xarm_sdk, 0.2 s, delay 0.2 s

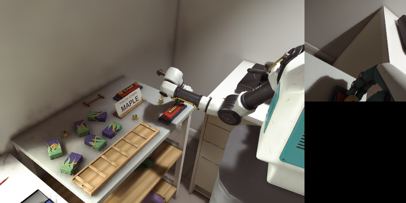R 439 -484 905, 1 0 -100, -33 -94 -1, 19, tips 15 30 124, 23 63 125, 6 64 125, -10 42 56, -22 42 51. Base. Camera 144 562 1654, 33 -75 -58, -90 -43 4
arm.set_servo_cartesian([438.5, -484.5, 904.9, -179.6, -0.5, -19.3])
arm.set_gripper_position(166)
arm.move_thumb(15.3, 29.7, 124.0)
arm.move_index(23.2, 63.1, 124.7)
arm.move_middle(6.4, 63.8, 124.8)
arm.move_ring(-9.8, 42.0, 56.2)
arm.move_little(-22.0, 41.5, 50.6)
base.move(0.0, 0.0, 0.0)

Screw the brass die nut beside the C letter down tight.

arm.set_servo_cartesian([438.8, -485.0, 905.6, -180.0, 0.0, -62.5])
arm.set_gripper_position(33)
arm.move_thumb(16.2, 44.1, 119.6)
arm.move_index(22.2, 57.4, 123.0)
arm.move_middle(6.3, 56.9, 121.8)
arm.move_ring(-9.9, 42.2, 56.0)
arm.move_little(-21.7, 41.6, 50.6)
